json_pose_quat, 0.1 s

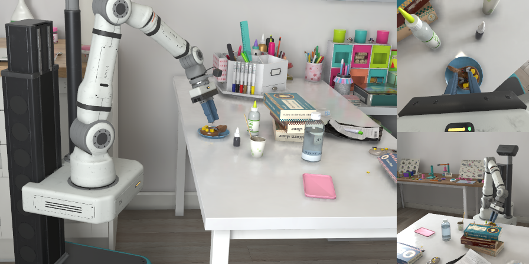R 379 302 60, 43 -11 -90, -26 -97 0, 23. Base. Camera 827 -1571 662, -24 91 -32, 96 27 4
{"arm": {"position": [0.379, 0.302, 0.060], "rotation": [0.028, 0.965, -0.128, 0.226], "gripper": 0.023}, "base": [0.000, 0.000, 0.000]}

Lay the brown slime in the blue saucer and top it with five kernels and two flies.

{"arm": {"position": [0.378, 0.304, 0.059], "rotation": [0.027, 0.965, -0.128, 0.225], "gripper": 0.020}}
